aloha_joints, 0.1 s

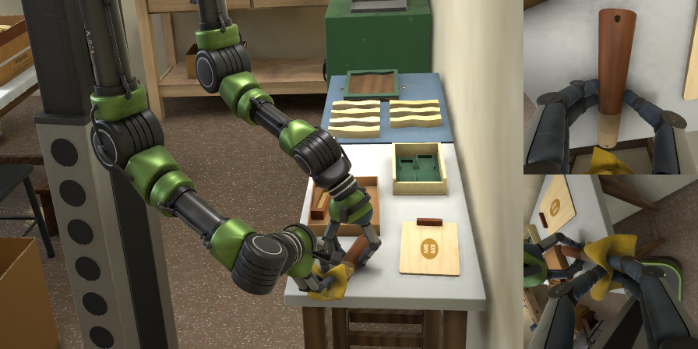R joints 26 -3 76 74 -99 62, 430 -180 76, 21 58 -79, -7 -79 -60, 0, tips 0 -12 145, 12 3 146, -12 4 146. L joints -36 0 77 -23 -44 -142, 442 -7 16, -2 0 -100, 98 -17 -2, 29, tips 0 24 144, 12 -22 146, -12 -22 146. Torso joints 804. Base. Camera 742 -1304 826, -32 85 -42, 95 31 -7
[-0.629, 0.006, 1.345, -0.409, -0.763, -2.473, 0.23, 0.000, 0.024, 0.144, 0.012, -0.022, 0.146, -0.012, -0.022, 0.146, 0.452, -0.060, 1.320, 1.289, -1.723, 1.077, 0.00, 0.000, -0.012, 0.145, 0.012, 0.003, 0.146, -0.012, 0.004, 0.146, 0.804, 0.000, 0.000, 0.000]

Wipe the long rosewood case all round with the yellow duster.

[-0.630, 0.006, 1.336, -0.416, -0.756, -2.466, 0.11, 0.000, -0.003, 0.132, 0.012, 0.000, 0.137, -0.012, 0.001, 0.137, 0.329, -0.039, 1.197, 1.393, -1.661, 0.993, 0.00, 0.000, 0.002, 0.139, 0.012, -0.006, 0.142, -0.012, -0.005, 0.141, 0.804, 0.000, 0.000, 0.000]
